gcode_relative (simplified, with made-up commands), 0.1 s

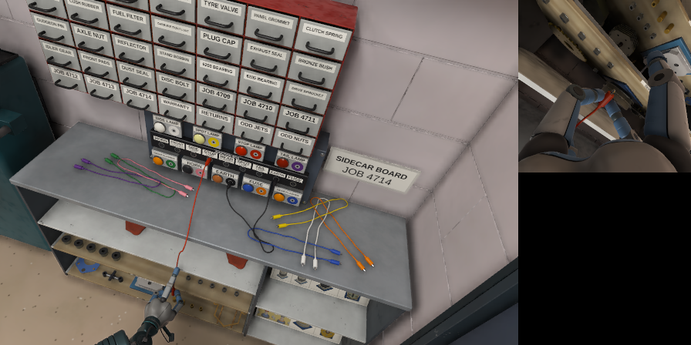R 619 94 384, 91 4 -41, -5 100 1, 8, tips 0 -13 157, 98 0 156, 0 14 157, -109 0 150. Base. Camera 128 -232 1644, 70 12 -70, 31 -94 14

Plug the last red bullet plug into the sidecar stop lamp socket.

G91 G1 X0.0 Y0.0 Z0.0 A0.0 B0.0 C0.0 S0.0
